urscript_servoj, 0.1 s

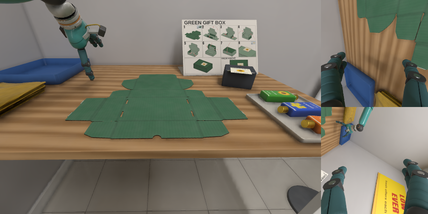R joints 27 101 -2 96 6 54 70, 445 -297 517, 38 92 5, -56 19 81, 126, tips 0 -75 146, 12 74 147, -12 74 147. L joints 76 42 -53 59 53 -61 35, 740 243 132, 62 1 -78, -78 -1 -62, 126, tips 0 75 145, 12 -74 147, -12 -74 147. Torso joints 481. Base. Head 0 30. Camera 199 0 241, 87 0 -50, 0 -100 0
servoj([0.4672, 1.7592, -0.0269, 1.6810, 0.1006, 0.9390, 1.2165]) # right
rq_move(0) # right
set_thumb([0.000, -0.075, 0.146]) # right
set_index([0.012, 0.074, 0.147]) # right
set_middle([-0.012, 0.074, 0.147]) # right
servoj([1.3321, 0.7296, -0.9287, 1.0346, 0.9178, -1.0591, 0.6146]) # left
rq_move(0) # left
set_thumb([0.000, 0.075, 0.145]) # left
set_index([0.012, -0.074, 0.147]) # left
set_middle([-0.012, -0.074, 0.147]) # left
set_torso([0.481])
set_base([0.000, 0.000, 0.0000])
set_head([-0.0009, 0.5250])

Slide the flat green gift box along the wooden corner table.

servoj([0.5555, 1.5870, -0.1825, 1.6558, 0.2448, 0.7860, 0.9783]) # right
servoj([1.3313, 0.7275, -0.9294, 1.0311, 0.9189, -1.0577, 0.6131]) # left
set_base([0.000, 0.000, 0.0001])
